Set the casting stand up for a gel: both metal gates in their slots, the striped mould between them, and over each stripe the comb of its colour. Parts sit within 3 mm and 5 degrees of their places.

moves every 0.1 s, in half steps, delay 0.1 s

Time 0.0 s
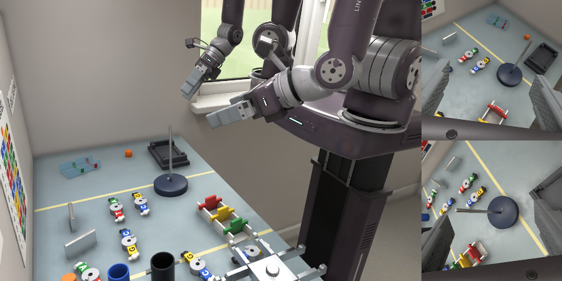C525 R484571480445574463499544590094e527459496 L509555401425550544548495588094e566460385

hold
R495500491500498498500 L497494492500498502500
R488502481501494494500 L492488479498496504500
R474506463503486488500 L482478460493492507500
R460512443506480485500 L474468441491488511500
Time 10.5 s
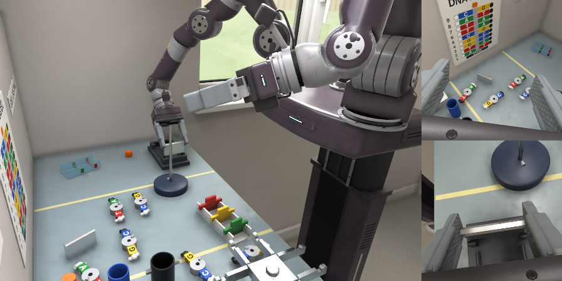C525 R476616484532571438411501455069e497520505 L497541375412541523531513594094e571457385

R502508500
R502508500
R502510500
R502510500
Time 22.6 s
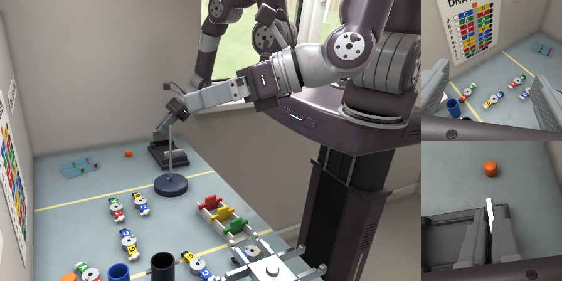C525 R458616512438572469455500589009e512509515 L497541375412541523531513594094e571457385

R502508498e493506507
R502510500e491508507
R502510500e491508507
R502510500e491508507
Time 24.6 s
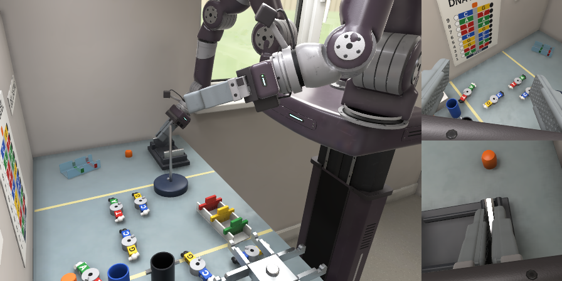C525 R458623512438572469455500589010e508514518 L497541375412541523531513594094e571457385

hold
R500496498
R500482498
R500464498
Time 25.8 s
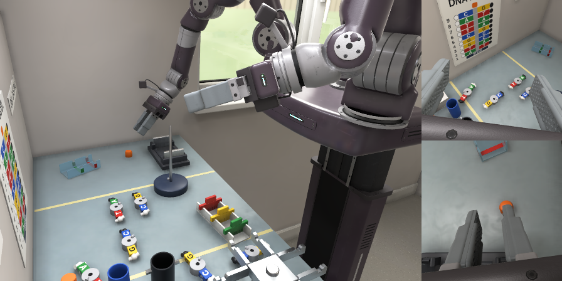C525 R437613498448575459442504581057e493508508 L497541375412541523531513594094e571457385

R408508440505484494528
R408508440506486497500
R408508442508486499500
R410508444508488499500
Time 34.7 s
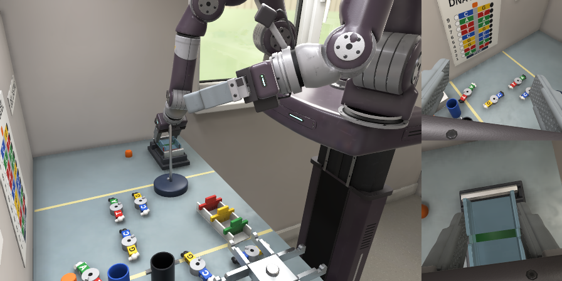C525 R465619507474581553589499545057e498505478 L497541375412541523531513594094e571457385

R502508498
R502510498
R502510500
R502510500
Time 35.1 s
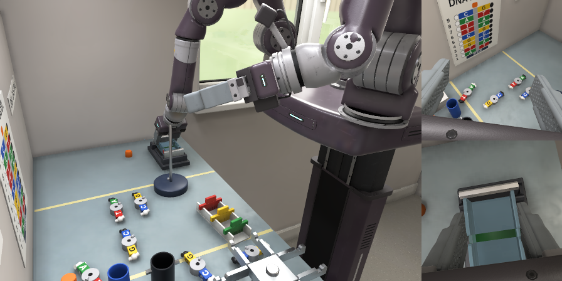C525 R465622506474581553589499545057e497508478 L497541375412541523531513594094e571457385

R502508500
R502508500
R502510500
R502510500
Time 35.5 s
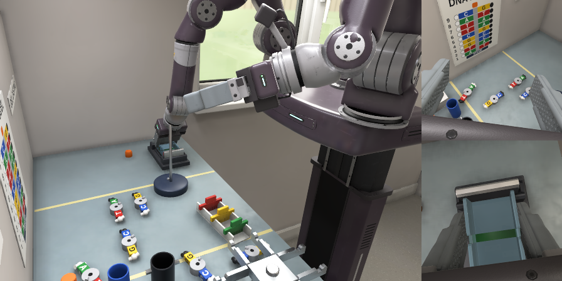C525 R465624507474581553589499545057e496510478 L497541375412541523531513594094e571457385

R500510500
R500508500
R502510500
R502512500
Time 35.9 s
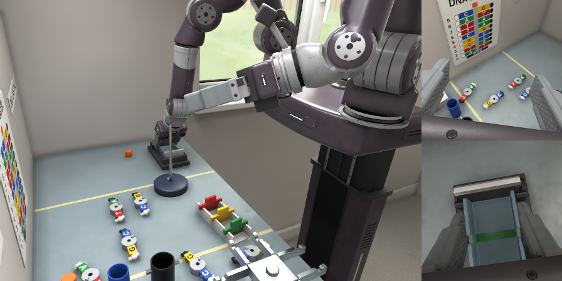C525 R465626507474580553589499545057e496512478 L497541375412541523531513594094e571457385

R502498500
hold
hold
hold
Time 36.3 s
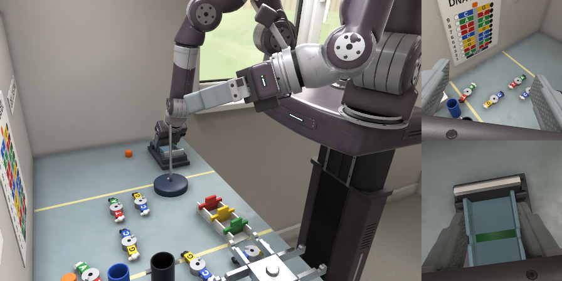C525 R465626507474581553589499545057e496511478 L497541375412541523531513594094e571457385

hold
hold
R502500500500500500511
hold
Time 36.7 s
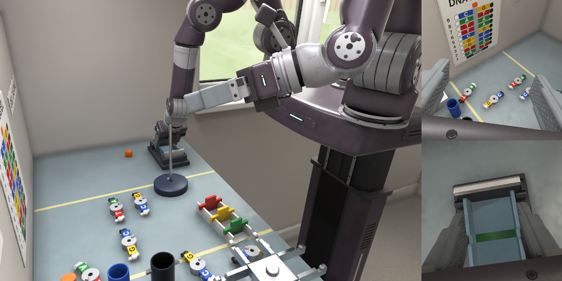C525 R465626506474581553589499545068e496512478 L497541375412541523531513594094e571457385

hold
hold
R502492500
R502480500
R502462500
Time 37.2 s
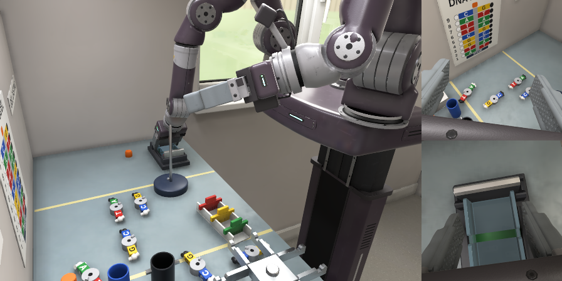C525 R465624506474581553589499545068e496510478 L497541375412541523531513594094e571457385

R502444500
R502440500
R502444502
R502458502
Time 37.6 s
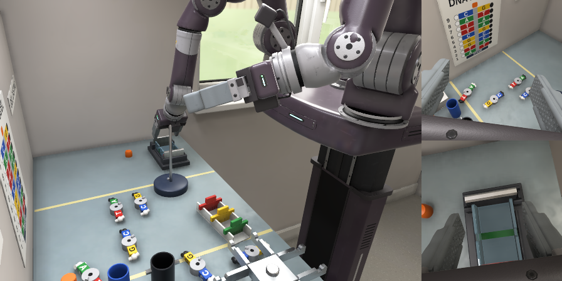C525 R465613506474581553589499546068e499500478 L497541375412541523531513594094e571457385

R502474502
R502488500
hold
hold
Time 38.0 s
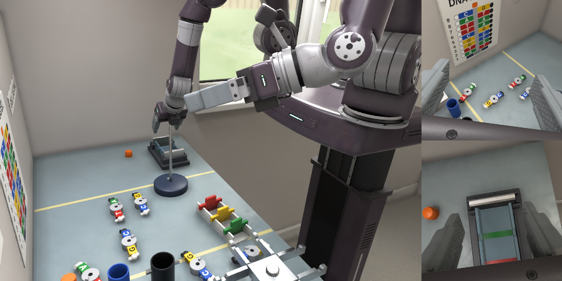C525 R465610506474581553589499545068e500497478 L497541375412541523531513594094e571457385

hold
B497500500
B489499500
B478497500
B466495500
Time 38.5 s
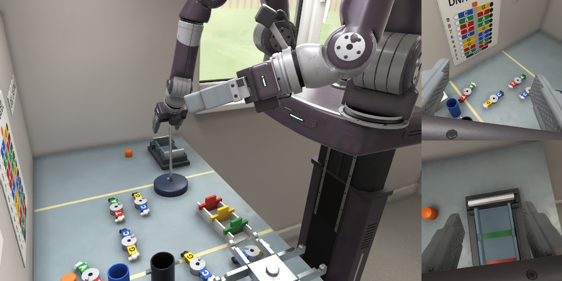C525 R467610507474581553589498545068e504496480 L498541375412541523531513594094e575457387

B455494500
B445493500
B439493500
B434492500
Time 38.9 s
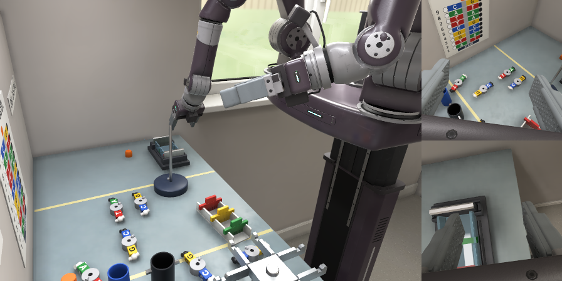C525 R485610518474581553589499545068e523496491 L517541386412541523531513594094e594457398

B433492500
B432491501
B435492501
B440493500
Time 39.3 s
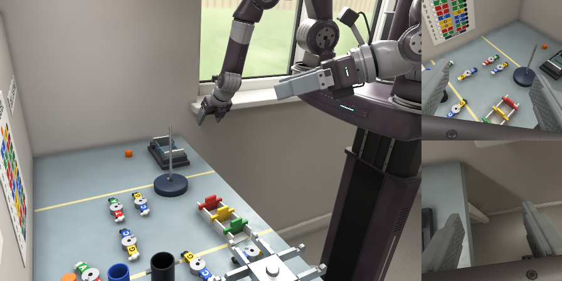C525 R509610531474581553589499545068e547497505 L541541400412541523530513594094e618457412

B447494500
B456494500
B466495500
B478497500
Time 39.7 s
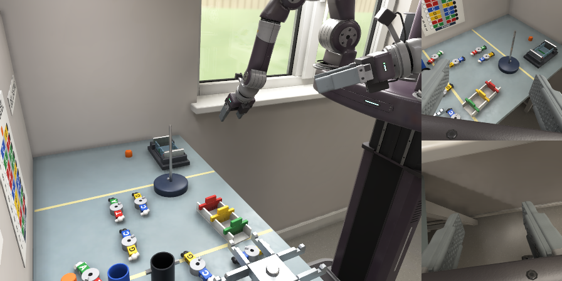C525 R528609542474581553589499546068e564497514 L560540411411540523530514594094e635457421

B490499500
hold
hold
hold
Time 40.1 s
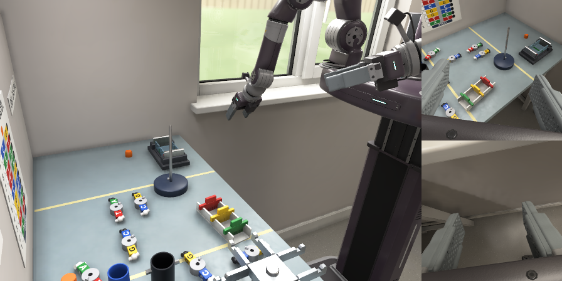C525 R531610544474581553589499545068e566497516 L563541412412541523530513594094e637457422

hold
hold
R504498502
hold
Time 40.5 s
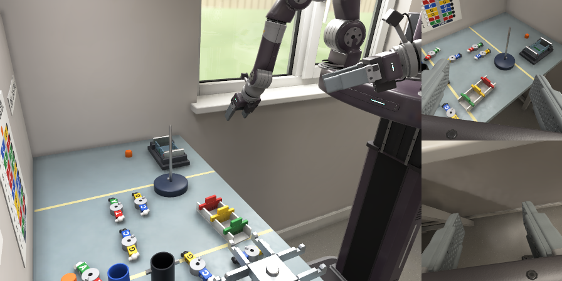C525 R531610544474581553589499545068e566497516 L563541412411541523530513594094e637457422

hold
R500496484500494502478
R500492466500488502500
R498488441502480504500
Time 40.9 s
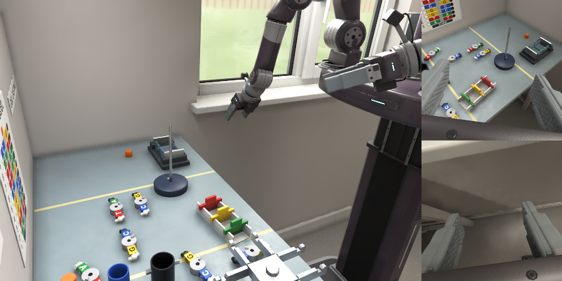C525 R531609542472581552588500548046e567496514 L562541412412541523530513594094e637457422

R497484419501472506500
R494484405501466508500
R493484401501466508500
R493486399501466508500
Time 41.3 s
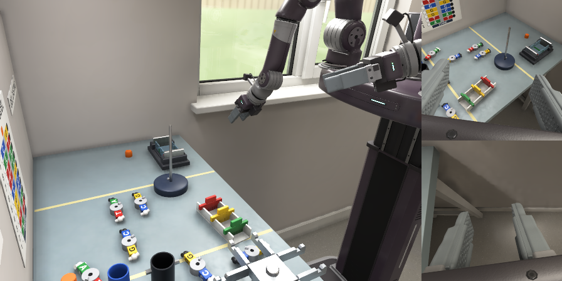C525 R529606525458578546576502565046e573495504 L563541412412541523530513594094e637457422

R493488397501464506500
R495490397501462506500
R495494397499464508500
R496496395499464508500
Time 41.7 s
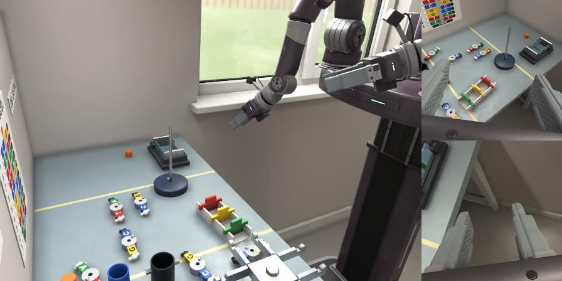C525 R528604507446575537560504580046e577495497 L563541412412541523530513594094e637457422

R496496395501464508500
R494496395501462508500
R495498397499462506500
R495498397499464506500
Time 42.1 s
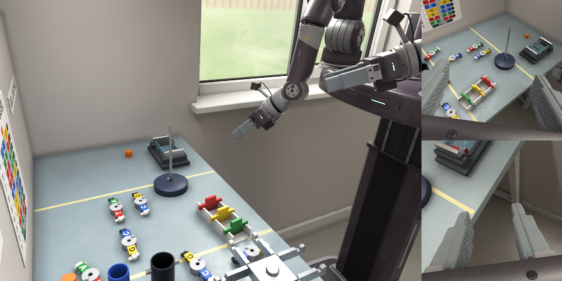C525 R527604482433571520535506594046e582498487 L563541412412541523530513594094e637457422

R496498395501464508500
R498500395501464508500
R498500395499462508500
R498500395499462508500
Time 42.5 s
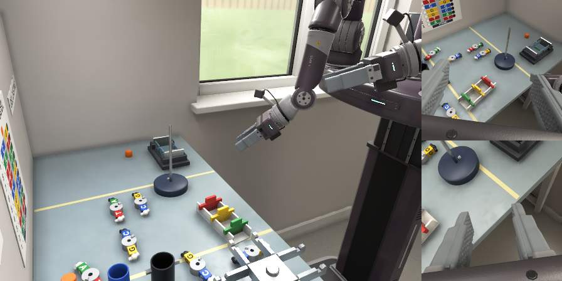C525 R526604461426567504510506599046e585502481 L563541412412541523530513594094e637457422

R498500395501464508500
R500504395501464508500
R500506393501462508500
R500508395501462506500
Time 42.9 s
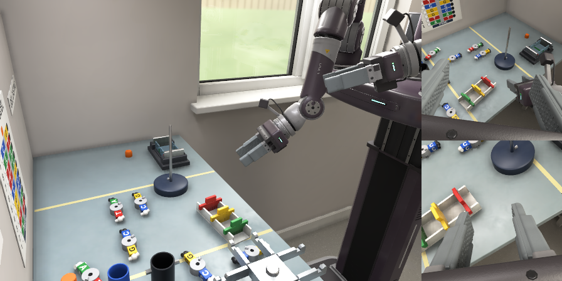C525 R526605439424563485484504599046e586508474 L563541412412541523530513594094e637457422

R500510395499462506500
R500512395499462508500
R501516400501464508500
R498520405501468508500
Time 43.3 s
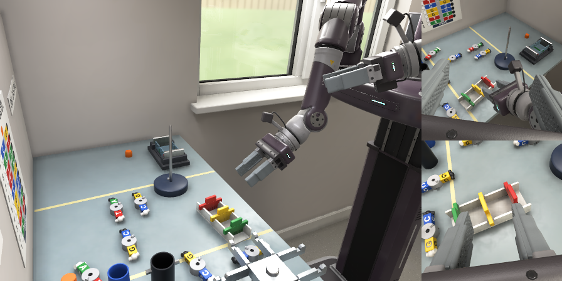C525 R525608417427560467460502591046e585516469 L563541412412541523530513594094e637457422

R495522419499472506500
R494520447500480504500
R493516475
R495508493498496500500
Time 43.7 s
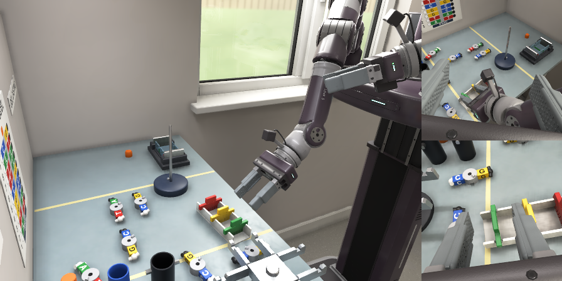C525 R524613403431558456445499584046e583524466 L563541412412541523530513594094e637457422

hold
hold
hold
hold
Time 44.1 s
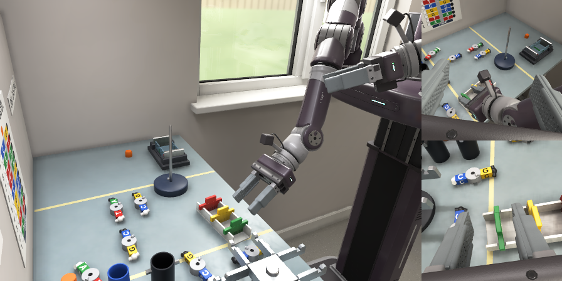C525 R524614402432558454444500583046e583525466 L563541412412541523530513594094e637457422

hold
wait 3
R492508499500500502478
R482522496
R480538496
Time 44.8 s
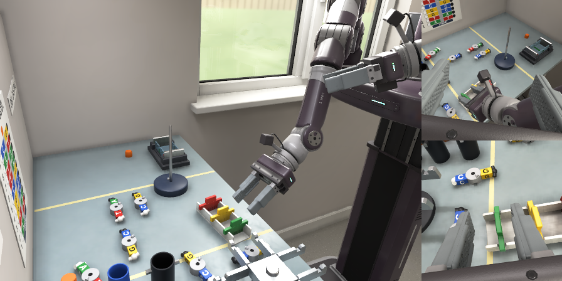C525 R523615402432557455444500583024e582528465 L563541412412541523530513594094e637457422

R480542496
R488534499
R496520500
R500508502
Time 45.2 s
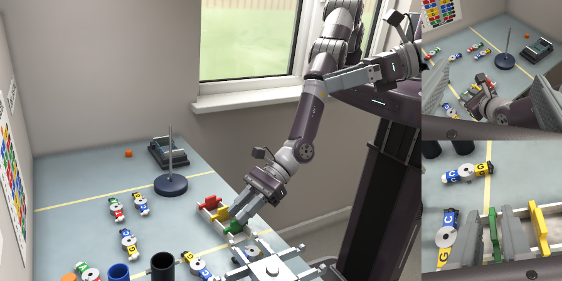C525 R519623400432557455444499583024e580536465 L563541412412541523530513594094e637457422

hold
R502500504
R502500502
R502500502500498500476
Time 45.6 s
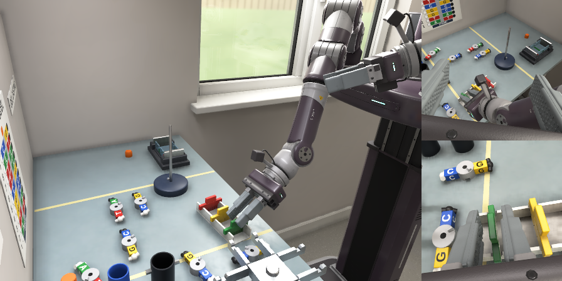C525 R519624400432557454444500583024e580537465 L563541412412541523530513594094e637457422

R502498502
R502496502500500500500
hold
R500498502
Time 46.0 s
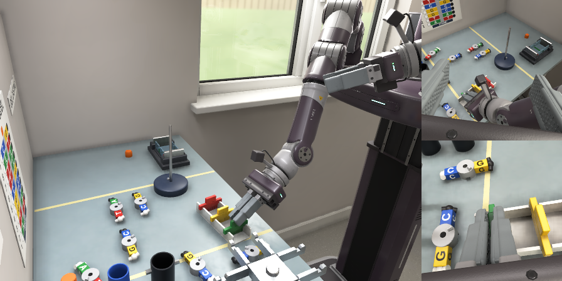C525 R519624400432557454444500583007e580536465 L563541412412541523530513594094e637457422

hold
hold
hold
R502480502
R502462502
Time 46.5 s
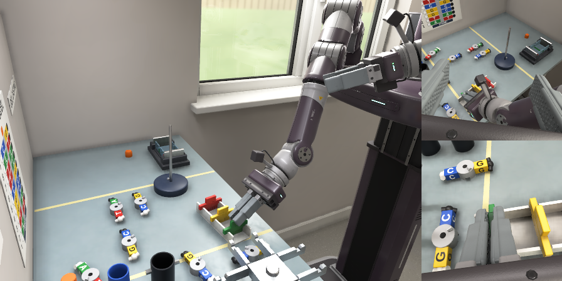C525 R519624400432557454444499583007e580536465 L563541412412541523530513594094e637457422

R502446502
R499442508
R492438521504502496500
R481440542509504493500
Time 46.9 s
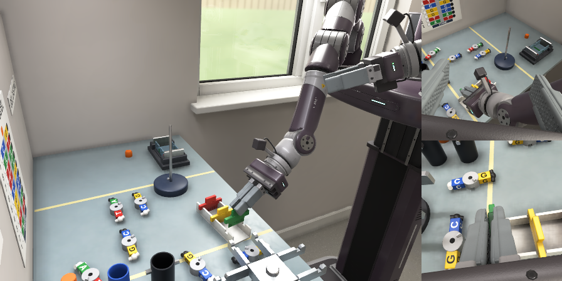C525 R519613401432557454444500583007e580524466 L563541412412541523531513594094e637457422

R468450569515508488500
R456462590522510484500
R451472601522510480500
R450480605518508480500
